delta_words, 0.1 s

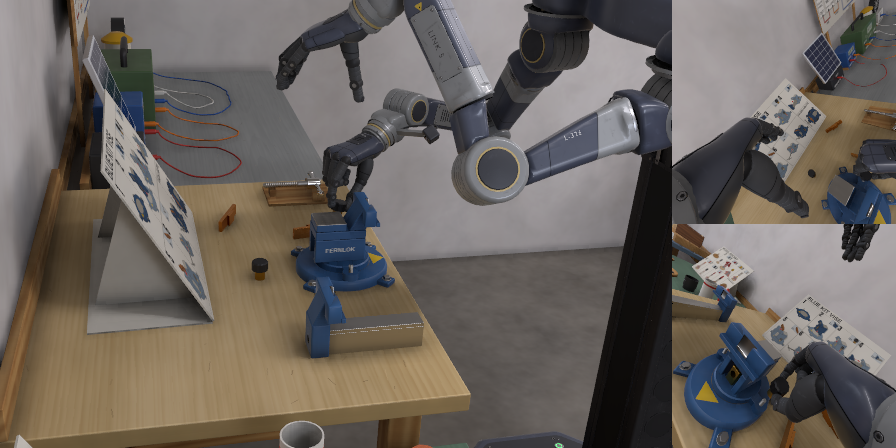R 31 592 1374, -27 91 -32, -68 -41 -61, 13, tips 15 27 124, 15 65 125, 7 45 62, -10 43 56, -22 42 51. L -6 347 1262, -7 99 14, 95 11 -29, 96, tips 15 12 123, 21 -106 124, 4 -106 125, -13 -107 122, -28 -104 102. Base. Camera 692, 2 42 91, 100 -4 0

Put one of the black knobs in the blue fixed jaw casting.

R down 13 away 1 tipnear 1 cw 1 tipleft 1 close 13t501514496i502487497m500500500r500500500l500500500 L away 1 B500500500
